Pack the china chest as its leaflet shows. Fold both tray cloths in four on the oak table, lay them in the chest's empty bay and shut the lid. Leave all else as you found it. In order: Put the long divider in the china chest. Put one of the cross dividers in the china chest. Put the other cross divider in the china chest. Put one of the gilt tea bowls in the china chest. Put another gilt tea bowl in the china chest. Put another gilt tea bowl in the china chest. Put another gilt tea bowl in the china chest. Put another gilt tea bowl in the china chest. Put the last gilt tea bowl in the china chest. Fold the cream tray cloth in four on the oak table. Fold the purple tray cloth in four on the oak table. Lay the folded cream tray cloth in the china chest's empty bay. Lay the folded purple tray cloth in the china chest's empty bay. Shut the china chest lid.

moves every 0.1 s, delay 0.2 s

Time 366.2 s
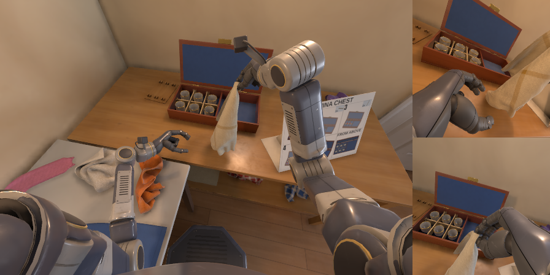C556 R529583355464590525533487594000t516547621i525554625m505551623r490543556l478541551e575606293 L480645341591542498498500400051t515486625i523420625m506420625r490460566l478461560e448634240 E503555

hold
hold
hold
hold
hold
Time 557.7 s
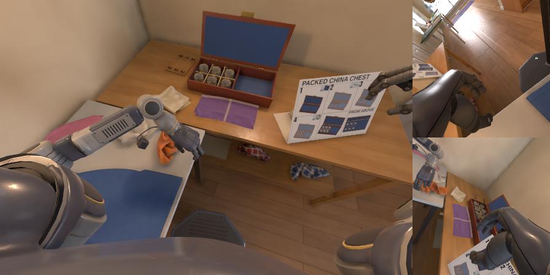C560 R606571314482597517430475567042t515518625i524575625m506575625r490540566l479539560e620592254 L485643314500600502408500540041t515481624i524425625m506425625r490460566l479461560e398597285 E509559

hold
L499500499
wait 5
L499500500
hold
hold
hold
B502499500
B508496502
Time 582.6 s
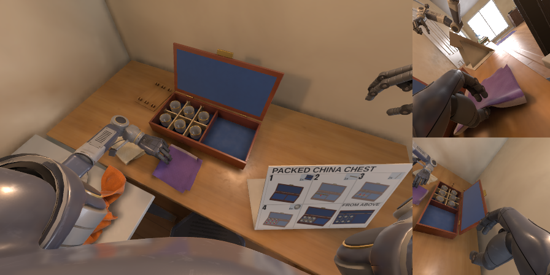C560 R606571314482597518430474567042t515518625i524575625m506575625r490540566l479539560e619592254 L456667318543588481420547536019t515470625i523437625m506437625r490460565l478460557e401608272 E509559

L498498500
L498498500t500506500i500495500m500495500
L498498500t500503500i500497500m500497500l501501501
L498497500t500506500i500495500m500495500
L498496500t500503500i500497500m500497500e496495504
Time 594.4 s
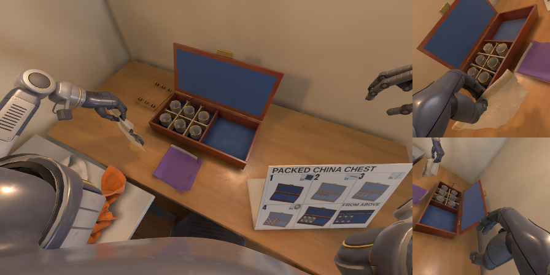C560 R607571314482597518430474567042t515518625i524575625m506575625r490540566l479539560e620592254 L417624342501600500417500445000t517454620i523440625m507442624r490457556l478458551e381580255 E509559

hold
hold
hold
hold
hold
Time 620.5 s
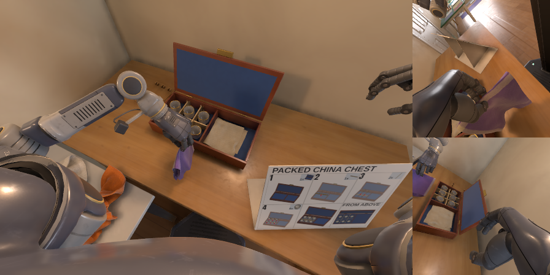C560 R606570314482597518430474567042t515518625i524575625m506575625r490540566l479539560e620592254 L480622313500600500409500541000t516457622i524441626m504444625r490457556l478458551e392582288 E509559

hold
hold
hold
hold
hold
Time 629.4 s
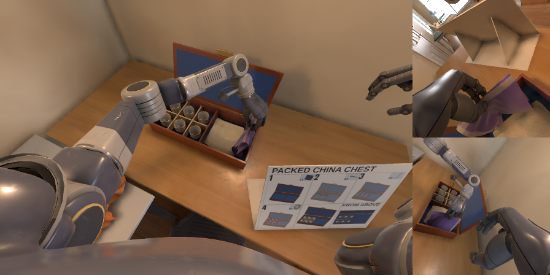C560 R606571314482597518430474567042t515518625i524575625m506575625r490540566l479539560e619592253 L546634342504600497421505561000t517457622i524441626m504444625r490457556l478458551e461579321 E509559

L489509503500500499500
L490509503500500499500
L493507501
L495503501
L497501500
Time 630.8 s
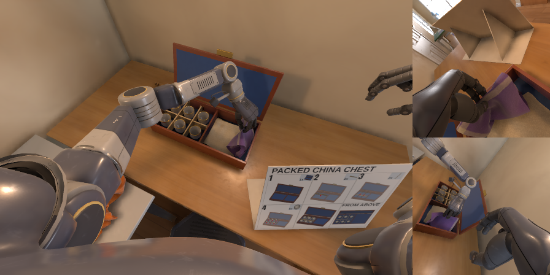C560 R606571314482597518430474567042t515518625i524575625m506575625r490540566l479539560e619593253 L541641344505600496421506560000t517457622i524441626m504444625r490457556l478458551e458583320 E509559

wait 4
L497499499499500499500
L495500500
L492501502499500499500
L489501503499500499500
L488501504499500498500
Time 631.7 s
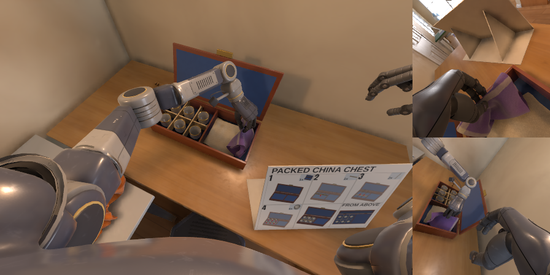C560 R606571314481597518430474567042t515518625i524575625m506575625r490540566l479539560e619593253 L540641344506600495421508560000t517457622i524441626m504444625r490457556l478458551e457583320 E509559

L487501504
L487501504499500499500
L488501504499500499500
L489503504499500499500
L489505504499500499500
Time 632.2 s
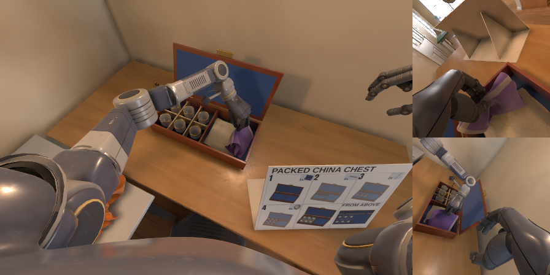C560 R606571314482597518430474567042t515518625i524575625m506575625r490540566l479539560e619593253 L534642347509599494421511560000t517457622i524441626m504444625r490457556l478458551e454585320 E509559

L489505503499500499500
L491505502
L493505502500500499500
L495503501
hold
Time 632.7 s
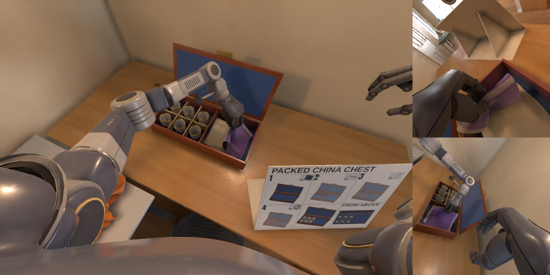C560 R606571314481597518430474567042t515518625i524575625m506575625r490540566l479539560e619592253 L529645349510599492421513560000t517457622i524441626m504444625r490457556l478458551e452587319 E509559

L498499499
hold
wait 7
L498500500500499500500
L496501501500498500500
L494502502500496500500e494499501
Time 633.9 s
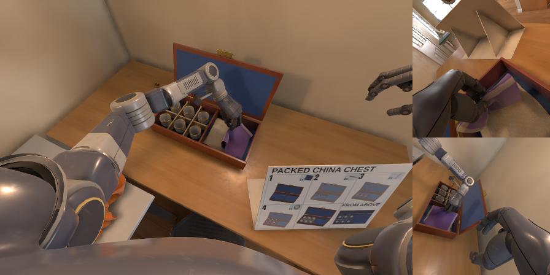C560 R606571314481597518430474567042t515518625i524575625m506575625r490540566l479539560e619593253 L528645350511599492421514560000t517457622i524441626m504444625r490457556l478458551e452587319 E509559

L493502503500494499500
L492502503500494499500
L492503503500495500500
L492505503500496500500
L493506503
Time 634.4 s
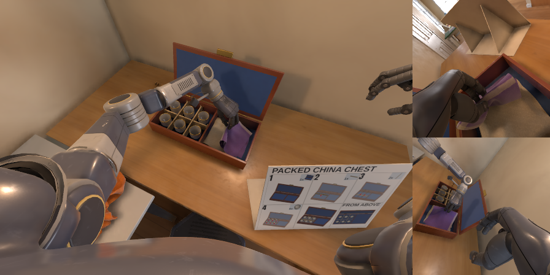C560 R606571314482597518430474567042t515518625i524575625m506575625r490540566l479539560e619592253 L525647352512599493416514553000t517457622i524441626m504444625r490457556l478458551e447588318 E509559

L493506503500499500500
L493507502
L492507502
L493506502
L495504501
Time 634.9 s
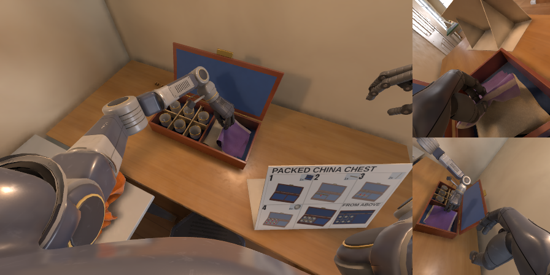C560 R606571314481597518430474567042t515518625i524575625m506575625r490540566l479539560e619592253 L522651354512599493414514550000t517457622i524441626m504444625r490457556l478458551e446589317 E509559

L497502500
hold
L498500499
hold
hold
hold
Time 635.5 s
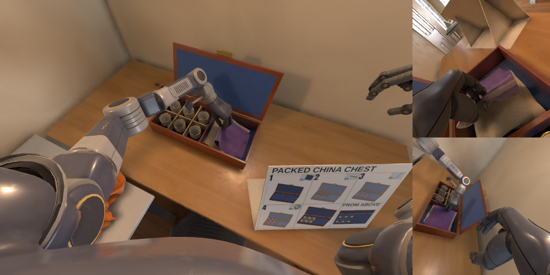C560 R606571314481597518430474567042t515518625i524575625m506575625r490540566l479539560e619592253 L520652355512599493414514550000t517457622i524441626m504444625r490457556l478458551e446590317 E509559

L498501499
L497505500500500499500
L495509500499500498500
L494512500t502478490i497516494m501512494
L495511500499500499500t501481491i497515494m501511494
L496508500t501483493i497514495m501510495
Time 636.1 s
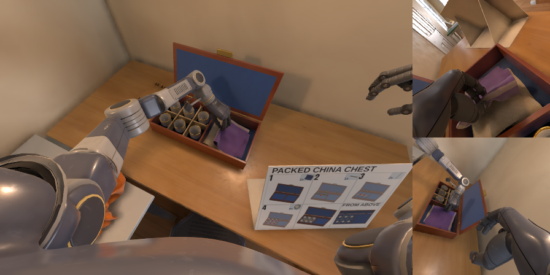C560 R606571314481597518430474567042t515518625i524575625m506575625r490540566l479539560e619592253 L519656355514599492415516550000t517457622i524441626m504444625r490457556l478458551e446591317 E509559

L497504499500500499500t501485493i497513495
Lt500486495i497512496m501509496
Lt500488495i498511496m501508496
hold
Lt500489496
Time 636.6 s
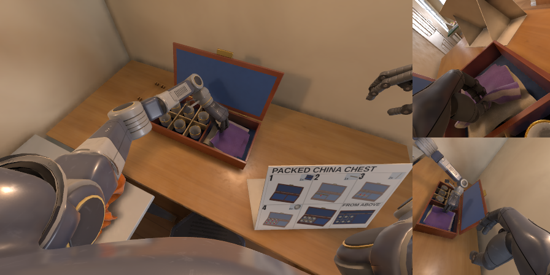C560 R606571314482597518430474567042t515518625i524575625m506575625r490540566l479539560e619592253 L518659356515599491415517550000t517457623i524441626m506444625r490457556l478458551e448593316 E509559

Lt500490497i498509497m499507497
Lt499492497m499506497r500500501l500500501
Lt499497499i499505498m500503498r500500503l501501503
L499499499t498506501i500499500m500497500r500501505l501502507
Lt498509501i500497500m500495500r500502505l500502504
Lt498509501i500496500m500495500r500501504
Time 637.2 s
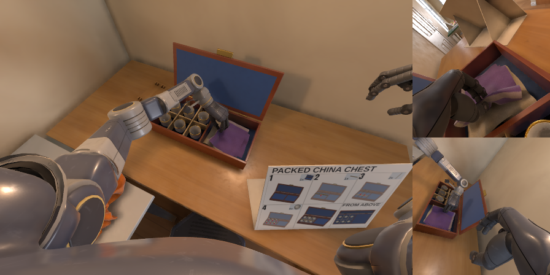C560 R606571314481597518430474567042t515518625i524575625m506575625r490540566l479539560e619592253 L518659356515599491415517550001t517459623i524443625m506444625r490457558l478459552e448593316 E509559

Lt499505501l500500502
Li500499500m500499500r500500502
Lr500500502
Lt500502500i500498500m500498500r500500502l501500502
L499498499
L500497498t500504500i500495500m500496500r500501501
L500496498501500501500r500501501
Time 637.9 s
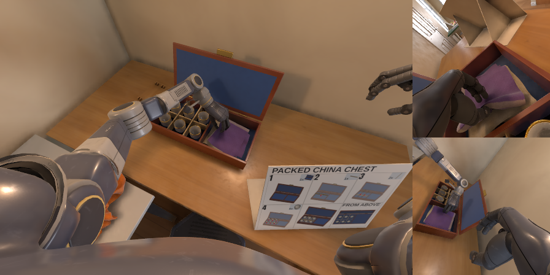C560 R606571314481597518430474567042t515518625i524575625m506575625r490540566l479539560e619592253 L518659356515599491415517550014t515468625i524439625m506439625r490458564l478461558e448593316 E509559

L500495498501500502500t501505500i500495500m500495500
L500494498501500502500r500501501
L500492498t500504500i500497500m500496500
L500489498501500501500
L500486499501500502500t500502500i500498500e497490504
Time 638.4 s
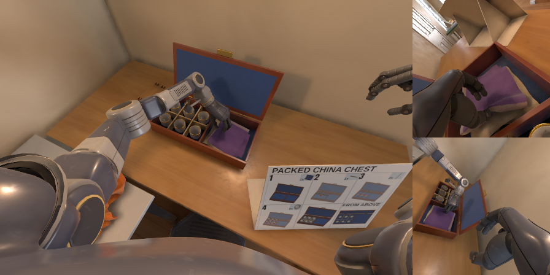C560 R606571314481597518430474567042t515518625i524575625m506575625r490540566l479539560e619592253 L518657355512599492415515550026t515473625i524433625m506433625r490459565l479461559e447592316 E509559

L500484499m500499500
L499484499501500501500t500501500m500499500
L499484499501500501500
L500484498501500501500t500502500i500499500m500499500
L500484498501500501500
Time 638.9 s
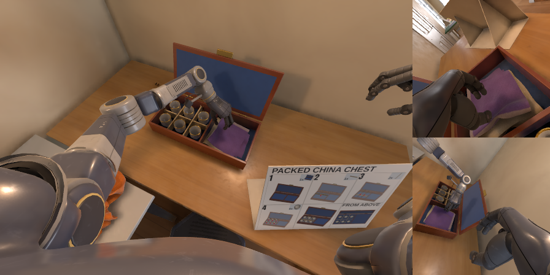C560 R606571314481597518430474567042t515518625i524575625m506575625r490540566l479539560e619592253 L519650355510599494414511550031t515476625i524430625m506430625r490460566l479461559e444588318 E509559

L499483499501500502500i500498500m500499500
L499483499i500499500m500499500
L500487498501500501500m500499500
L500490499
L499494499
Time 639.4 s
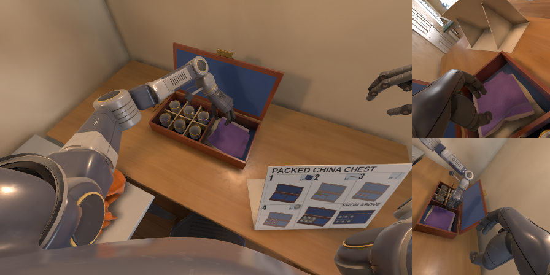C560 R606571314481597518430474567042t515518625i524575625m506575625r490540566l479539560e619592253 L519641355507600496414508550034t515478625i524428625m506429625r490460566l479461559e442585319 E509559

hold
hold
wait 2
L498496500500498500500
L497491501500496500500e495494501
L496485502500494499500e490492501
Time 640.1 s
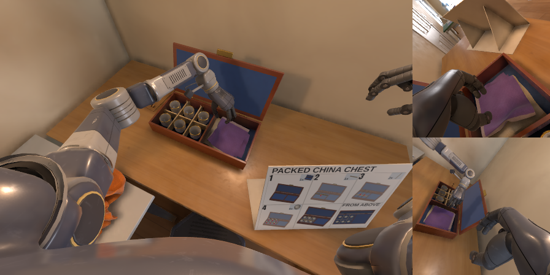C560 R606571314482597518430474567042t515518625i524575625m506575625r490540566l479539560e619592253 L519638355506600496414507550035t515478625i524428625m506428625r490460566l479461559e441584319 E509559

L495481503500492499500
L494475504499488499500
L493470506499485498500
L493470508500484498500
L494471508500484498500t500501500i500499500m500499500
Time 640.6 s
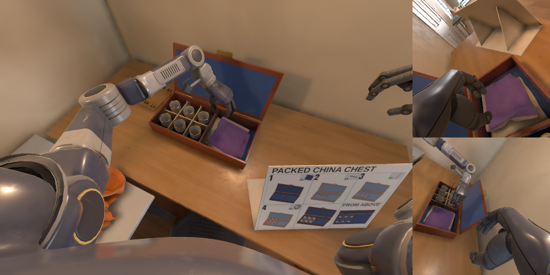C560 R606571314481597518430474567042t515518625i524575625m506575625r490540566l479539560e619592253 L517630357508600497408508537035t515478625i524428625m506428625r490460566l479461559e435580319 E509559

L495473509500484498500e486488499
L496475511500484498500e487486499
L496478511500483498500
L497479512500483499500t500501500
L497479512501484499500
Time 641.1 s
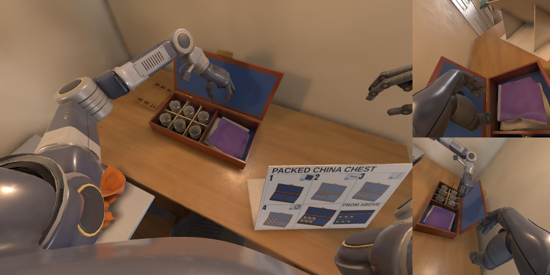C560 R606571314481597518430474567042t515518625i524575625m506575625r490540566l479539560e619592253 L515614363512599500401512507036t515478625i524427625m506427625r490460566l479461559e425575318 E509559

L497479512501484498500i500499500m500499500
L497479512500484498500
L498479512500484498500t500501500e495483500
L498479512501483499500
L497480512501483499500
